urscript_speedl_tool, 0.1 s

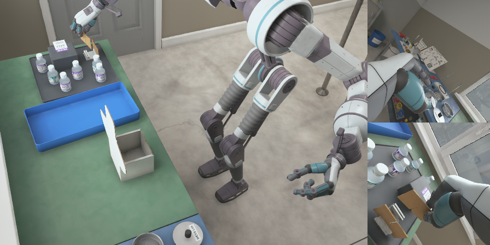R -437 1099 1612, -33 90 28, -75 -7 -65, 0, tips 22 49 153, 29 67 154, 5 67 154. L 416 1027 710, -97 18 -15, -14 6 99, 20, tips 22 -30 153, 23 -86 155, 9 -54 93. Base. Camera 1234, 4 73 68, 100 -5 0

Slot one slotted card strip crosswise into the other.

speedl(in_tool([0.023, -0.009, -0.005, -0.25, 0.10, -0.64]), a=5) # right
rq_move(255) # right
set_thumb([0.000, 0.000, 0.000]) # right
set_index([0.000, 0.000, 0.000]) # right
set_middle([0.000, 0.000, 0.000]) # right
speedl(in_tool([0.000, 0.000, 0.000, 0.00, 0.00, 0.00]), a=5) # left
rq_move(212) # left
set_thumb([0.000, 0.000, 0.000]) # left
set_index([0.000, 0.000, 0.000]) # left
set_middle([0.000, 0.000, 0.000]) # left
set_base([0.000, 0.000, 0.00])
